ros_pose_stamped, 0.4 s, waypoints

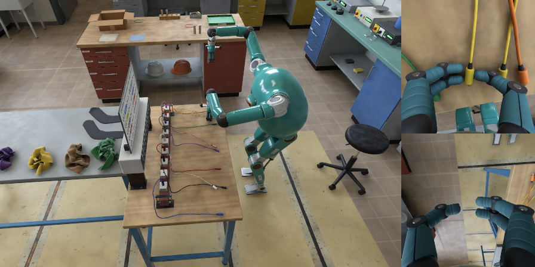R 394 -493 259, 1 0 -100, 1 100 0, 24, tips 0 -21 129, 12 20 130, -12 20 131. L 435 -77 -1, 1 -1 -100, -34 -94 0, 17, tips 0 18 129, 12 -17 130, -12 -16 130. Base. Camera 605 1396 1300, -4 -71 -70, -100 7 -1
right_pose: {position: {x: 0.3938, y: -0.4928, z: 0.2585}, orientation: {x: 0.004, y: 1.000, z: 0.001, w: 0.005}}
right_gripper: {position: 0.0245}
right_thumb: {thumb_x: 0.0000, thumb_y: -0.0214, thumb_z: 0.1295}
right_index: {index_x: 0.0115, index_y: 0.0203, index_z: 0.1302}
right_middle: {middle_x: -0.0115, middle_y: 0.0201, middle_z: 0.1305}
left_pose: {position: {x: 0.4348, y: -0.0769, z: -0.0010}, orientation: {x: 0.985, y: -0.171, z: 0.004, w: 0.002}}
left_gripper: {position: 0.0172}
left_thumb: {thumb_x: 0.0000, thumb_y: 0.0180, thumb_z: 0.1292}
left_index: {index_x: 0.0115, index_y: -0.0166, index_z: 0.1302}
left_middle: {middle_x: -0.0115, middle_y: -0.0160, middle_z: 0.1301}
base: {forward: 0.0000, left: 0.0000, turn_left: 0.000}

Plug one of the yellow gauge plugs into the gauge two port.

right_pose: {position: {x: 0.3941, y: -0.4928, z: 0.2588}, orientation: {x: 0.004, y: 1.000, z: 0.001, w: 0.005}}
right_gripper: {position: 0.0243}
right_thumb: {thumb_x: 0.0000, thumb_y: -0.0221, thumb_z: 0.1300}
right_index: {index_x: 0.0115, index_y: 0.0209, index_z: 0.1303}
right_middle: {middle_x: -0.0115, middle_y: 0.0207, middle_z: 0.1306}
left_pose: {position: {x: 0.4352, y: -0.0768, z: -0.0019}, orientation: {x: 0.985, y: -0.170, z: 0.004, w: 0.002}}
left_gripper: {position: 0.0075}
left_thumb: {thumb_x: 0.0000, thumb_y: 0.0136, thumb_z: 0.1292}
left_index: {index_x: 0.0115, index_y: -0.0090, index_z: 0.1302}
left_middle: {middle_x: -0.0115, middle_y: -0.0101, middle_z: 0.1300}
base: {forward: 0.0000, left: 0.0001, turn_left: 0.000}
